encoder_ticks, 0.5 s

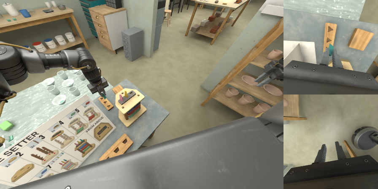R joints -36 114 -11 54 -58 44 15, 323 -819 235, 1 1 -100, -85 53 0, 30. L joints 98 13 -118 84 -65 10 6, 568 147 120, 0 2 -100, 43 -90 -2, 12. Torso joints 799. Base. Camera 120 -18 665, 56 -15 -81, -25 -97 0
1643,3342,1923,2659,1390,2550,2214,30,3158,2197,701,3002,1304,2160,2122,12,799,0,0,2048

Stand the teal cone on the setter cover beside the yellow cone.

1636,3338,1928,2661,1396,2545,2218,30,3280,2092,719,2993,1272,2283,1900,8,805,0,0,2048
